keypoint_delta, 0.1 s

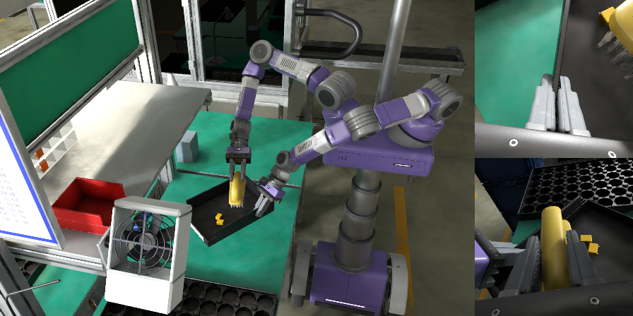R -33 981 1170, -8 41 -91, -100 0 9, 30. L 41 1085 1092, -51 79 -35, -58 0 82, 7. Camera 1234, -2 60 80, 100 3 0

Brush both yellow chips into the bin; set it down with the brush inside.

R500507501472500502531500496 L500500500503499495496499505
